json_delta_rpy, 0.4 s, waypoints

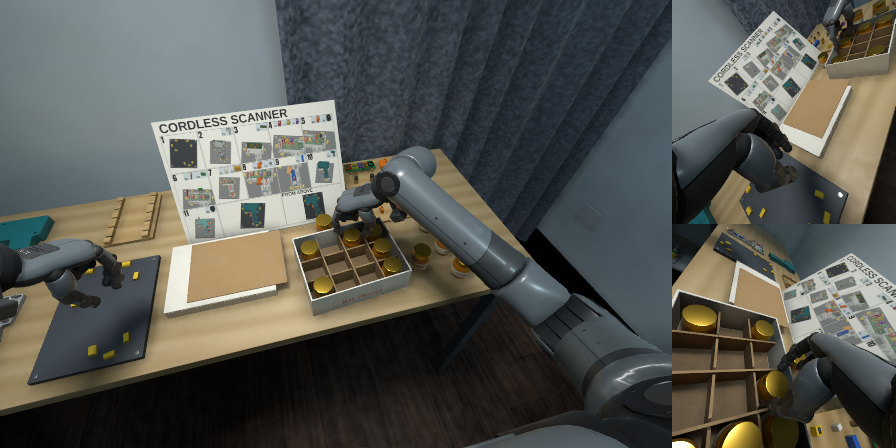R 577 -161 71, 0 0 -100, 52 85 -1, 25, tips 16 18 123, 26 74 125, 6 45 63, -14 43 57. L 466 305 163, -2 1 -100, -87 50 2, 20, tips 16 -29 123, 25 -65 125, 6 -65 125, -13 -40 67. Base. Camera 128 -18 611, 65 -15 -74, -22 -97 0

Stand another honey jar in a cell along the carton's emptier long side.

{"right": {"position": {"x": -15.0, "y": -44.7, "z": 46.1}, "rotation": {"roll": -0.3, "pitch": -0.2, "yaw": -8.5}, "grip": 0.31, "thumb": {"thumb_x": 0.9, "thumb_y": -4.0, "thumb_z": 0.0}, "index": {"index_x": 0.1, "index_y": 3.1, "index_z": -0.1}, "middle": {"middle_x": 0.0, "middle_y": -0.6, "middle_z": 9.2}, "ring": {"ring_x": 0.1, "ring_y": -2.0, "ring_z": 7.7}}, "left": {"position": {"x": -0.6, "y": 0.5, "z": 0.6}, "thumb": {"thumb_x": 0.1, "thumb_y": 0.2, "thumb_z": 0.0}, "index": {"index_x": 0.2, "index_y": 0.0, "index_z": 0.0}, "middle": {"middle_x": 0.0, "middle_y": -0.1, "middle_z": 0.0}, "ring": {"ring_x": 0.0, "ring_y": 0.1, "ring_z": 0.5}}, "base": {"forward": 0.1, "left": 0.0, "turn_left": 0.0}}
